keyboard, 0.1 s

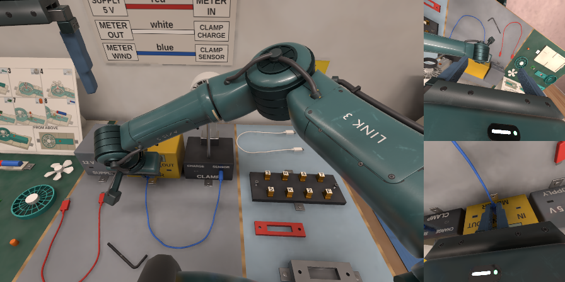R -174 446 359, 2 91 42, -100 0 5, 10. L -219 124 239, 0 100 0, -98 0 -21, 109. Base. Camera 495, 0 67 74, 100 0 0

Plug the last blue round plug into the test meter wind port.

R> r3 s1 z13 L> a13 f1 w3 i1 x37
